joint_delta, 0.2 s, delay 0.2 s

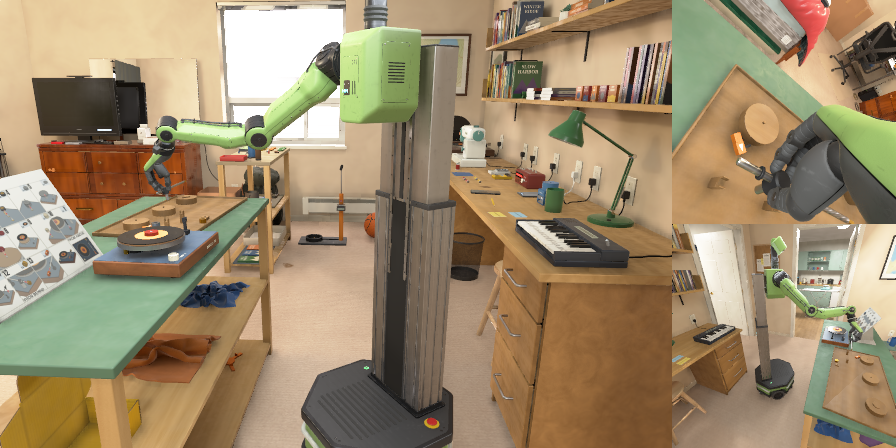R joints 35 35 59 -82 28, 533 -548 158, -32 -7 -95, 60 -78 -15, 13, tips 15 31 124, 25 59 125, 7 58 125, -11 43 56. Torso joints 816. Base. Camera 851 1109 475, -50 -82 -27, -85 52 0

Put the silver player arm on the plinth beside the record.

R509504512471500487t503528489i496486494m499485493r500500500 B500500500
